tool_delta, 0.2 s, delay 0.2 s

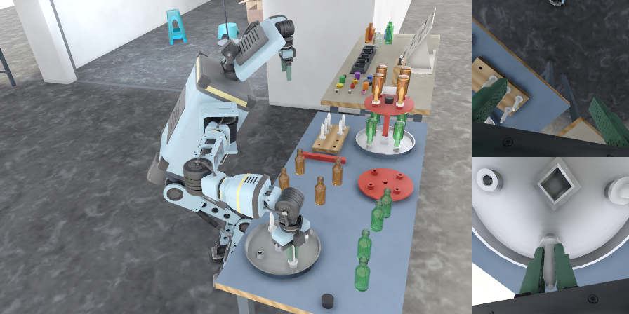R 75 938 864, 1 100 -1, 80 0 59, 13. L 162 703 1769, 0 100 0, -10 0 99, 110. Base. Camera 995, -6 54 84, 99 11 0

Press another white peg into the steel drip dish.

R500501500499501500519 L499498499500500500500 B500500500
